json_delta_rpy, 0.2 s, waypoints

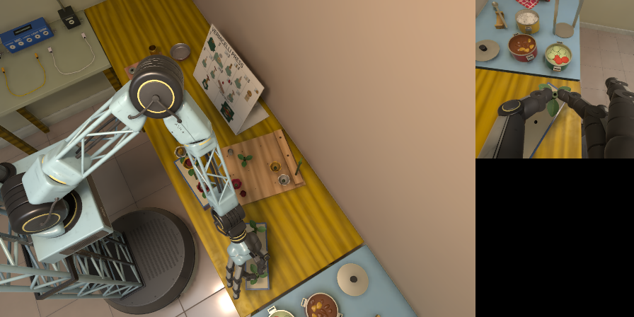R 516 -440 193, -1 -65 -76, -100 -7 7, 6, tips 0 -16 176, 30 101 174, 0 14 178, -30 98 175. Base. Camera 468 -498 1401, 16 36 -92, 87 -49 -4

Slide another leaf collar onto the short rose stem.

{"arm": {"position": {"x": -0.4, "y": -4.5, "z": -2.4}, "rotation": {"roll": 0.4, "pitch": -0.2, "yaw": 0.3}, "grip": 0.00, "thumb": {"thumb_x": 0.0, "thumb_y": 11.6, "thumb_z": -4.8}, "index": {"index_x": 0.0, "index_y": -0.3, "index_z": 0.2}, "middle": {"middle_x": 0.0, "middle_y": -16.8, "middle_z": -7.6}, "ring": {"ring_x": 0.0, "ring_y": -0.3, "ring_z": 0.2}}, "base": {"forward": -0.1, "left": 0.0, "turn_left": 0.0}}
